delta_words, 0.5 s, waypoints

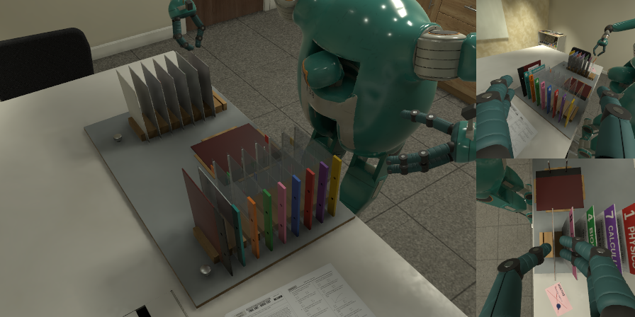R -148 685 1308, 28 88 -37, -84 3 -55, 12, tips 0 -15 145, 12 14 146, -12 14 146. L 312 545 657, -87 27 40, 39 -9 91, 126, tips 0 75 145, 12 -74 147, -12 -74 147. Base. Camera 947, 0 67 74, 100 0 0

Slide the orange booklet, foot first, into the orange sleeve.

R left 1 down 2 away 6 tipaway 0 open 1t500500500i500500500m500500500 L right 0
